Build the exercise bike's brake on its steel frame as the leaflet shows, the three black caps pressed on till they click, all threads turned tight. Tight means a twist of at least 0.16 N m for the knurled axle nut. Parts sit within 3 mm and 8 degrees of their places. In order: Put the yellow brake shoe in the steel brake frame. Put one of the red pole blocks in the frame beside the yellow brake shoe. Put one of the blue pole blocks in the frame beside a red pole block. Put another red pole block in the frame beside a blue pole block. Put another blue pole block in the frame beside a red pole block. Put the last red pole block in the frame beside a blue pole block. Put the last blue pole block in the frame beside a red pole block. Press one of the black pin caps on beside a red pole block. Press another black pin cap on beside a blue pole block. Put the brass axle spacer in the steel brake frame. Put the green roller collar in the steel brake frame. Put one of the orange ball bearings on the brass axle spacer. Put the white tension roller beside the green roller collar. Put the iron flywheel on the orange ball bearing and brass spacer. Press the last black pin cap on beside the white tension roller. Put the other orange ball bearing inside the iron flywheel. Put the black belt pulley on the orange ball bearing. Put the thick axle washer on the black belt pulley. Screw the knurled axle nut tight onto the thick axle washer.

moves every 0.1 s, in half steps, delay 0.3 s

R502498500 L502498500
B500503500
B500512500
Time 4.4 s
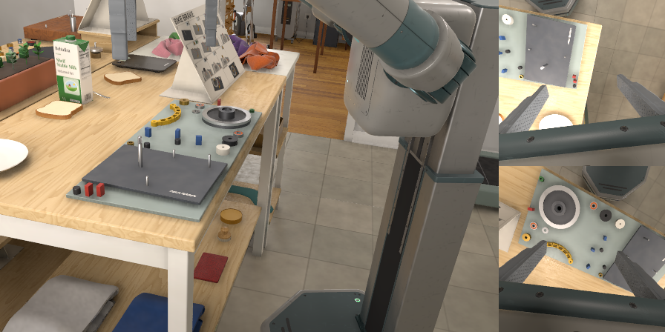C527 R478575575500600500510500401128e501522656 L448557467500600500510500401128e513505414

R503498497 B500524500
B500537499
B499548499
B499557500
B499563500
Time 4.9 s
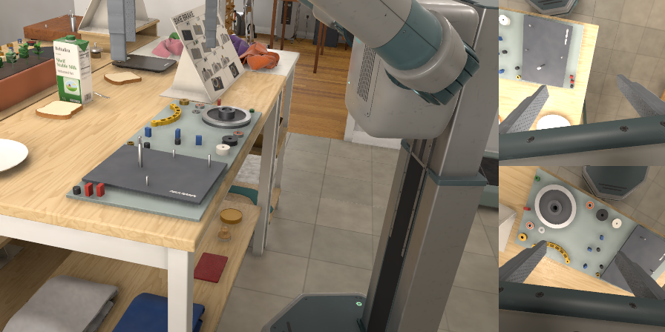C527 R479575570500600499510499401128e502522651 L449557462500600499510499401128e514505409

L504498501 B500566499
B500568499
B499567499
B499565500
B499559500
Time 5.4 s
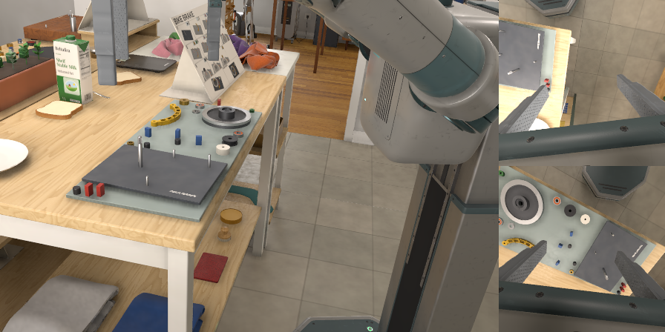C527 R483575538500600500510500400128e505521622 L452557430500600500510500401128e517505380

B500551500
B500541499
B500530500
B500518500
hold
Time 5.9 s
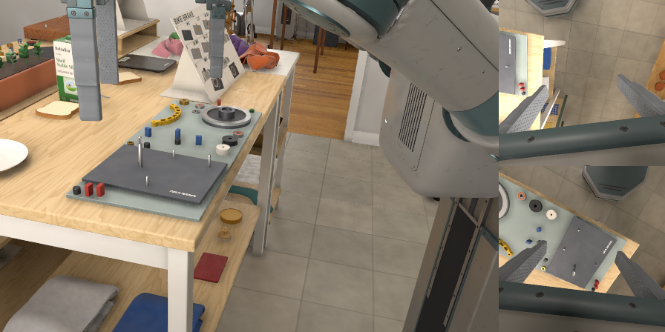C527 R486575507500600500510500400128e509522591 L456557399500600500510500401128e520505349

hold
hold
hold
hold
hold
